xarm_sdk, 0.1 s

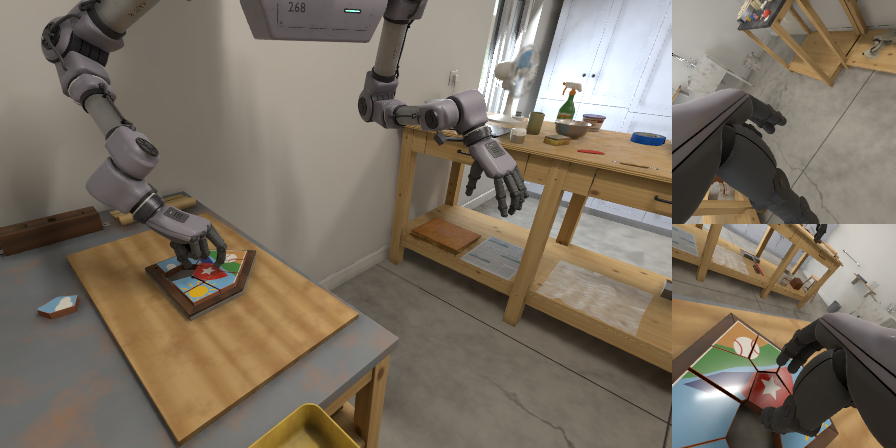R 158 -315 63, 6 12 -99, 40 91 14, 50, tips 15 14 124, 23 79 125, 5 79 125, -11 40 64, -27 38 59. L 306 321 161, -2 19 -98, -100 -2 1, 96, tips 15 12 123, 26 -105 124, 5 -106 125, -16 -106 122, -40 -102 103. Base. Camera 846 -338 485, -80 39 -46, 42 91 3
right.set_servo_cartesian([157.8, -314.6, 62.6, 172.1, 0.2, 156.0])
right.set_gripper_position(441)
right.move_thumb(14.8, 14.1, 124.3)
right.move_index(23.4, 79.0, 125.4)
right.move_middle(5.0, 78.9, 125.2)
right.move_ring(-11.4, 40.3, 64.4)
right.move_little(-27.0, 37.5, 58.6)
left.set_servo_cartesian([306.1, 320.9, 160.8, 179.3, 11.1, -88.8])
left.set_gripper_position(850)
left.move_thumb(15.0, 12.0, 123.1)
left.move_index(25.9, -105.4, 124.4)
left.move_middle(5.0, -106.2, 125.3)
left.move_ring(-16.1, -106.3, 121.7)
left.move_little(-39.7, -102.0, 103.2)
base.move(0.0, 0.0, 0.0)

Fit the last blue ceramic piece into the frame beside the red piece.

right.set_servo_cartesian([157.8, -314.6, 77.6, 172.1, 0.2, 156.0])
right.set_gripper_position(444)
right.move_thumb(14.9, 13.9, 124.3)
right.move_index(23.2, 79.2, 125.4)
right.move_middle(5.0, 79.0, 125.2)
right.move_ring(-11.4, 40.4, 66.0)
right.move_little(-27.3, 37.5, 59.2)
base.move(0.1, 0.0, 0.0)
